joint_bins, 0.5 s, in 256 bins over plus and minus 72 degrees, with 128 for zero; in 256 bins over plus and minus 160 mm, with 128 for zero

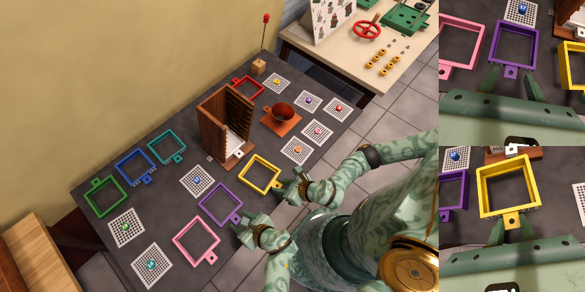R joints 38 -9 -76 99 30 -123 108, 400 129 47, 63 10 -77, 15 -99 -1, 31. L joints 72 83 -103 138 28 -65 104, 414 328 58, 64 0 -77, 0 -100 0, 54. Torso joints 268. Base. Camera 351 476 895, 34 -32 -88, -70 -72 -1

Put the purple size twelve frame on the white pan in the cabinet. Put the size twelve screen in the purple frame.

129 130 123 123 126 137 129 116 128 128 128 128 128 128 128 125 129 128 128 128
